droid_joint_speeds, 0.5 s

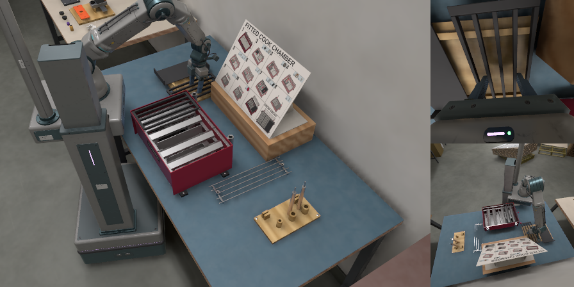R joints 92 53 26 104 -34 42 20, 195 -449 38, -8 15 -98, -91 -41 1, 62. Torso joints 542. Base. Camera -1284 -351 1252, 67 -9 -74, -13 -99 0

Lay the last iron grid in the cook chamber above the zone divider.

[0.10, -0.20, 0.13, 0.04, 0.08, 0.18, -0.06, 0.52, -0.001, 0.000, 0.000, 0.000]
